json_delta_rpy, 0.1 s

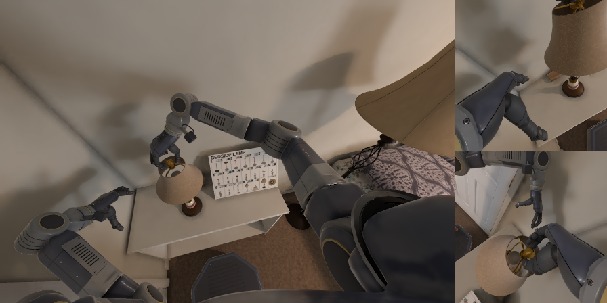R 483 119 466, -1 -1 -100, -27 96 -1, 34, tips 15 23 124, 24 71 125, 6 71 125, -10 40 66, -21 39 59. L 394 315 343, -2 -21 -98, -100 9 0, 96, tips 15 22 117, 21 -115 120, 4 -117 119, -12 -117 115, -28 -113 96. Base. Camera 109 -17 936, 62 -15 -77, -23 -97 0

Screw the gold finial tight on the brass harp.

{"right": {"position": {"x": 0.3, "y": 0.0, "z": 0.3}, "rotation": {"roll": 0.2, "pitch": 0.1, "yaw": 9.1}}, "left": {"position": {"x": 0.0, "y": 0.4, "z": -0.1}}}
